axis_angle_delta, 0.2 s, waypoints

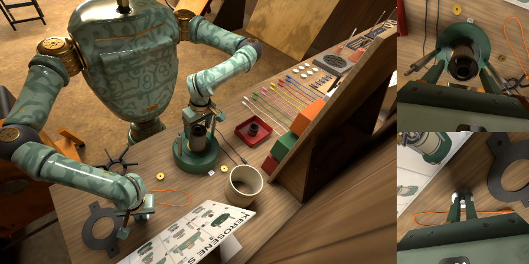R 530 -259 36, 0 0 -100, -50 -86 0, 12. L 424 51 170, 1 0 -100, 0 -100 0, 82. Base. Camera 782 -257 746, -47 41 -78, 60 80 6

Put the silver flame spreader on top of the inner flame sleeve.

right position: -0.4 1.2 3.7; rotation: 0.01 0.03 1.00 1.0; gripper: 0.7
left position: 0.3 0.1 4.1; rotation: 0.01 0.03 1.00 1.0
base: 0.0 0.0 0.0
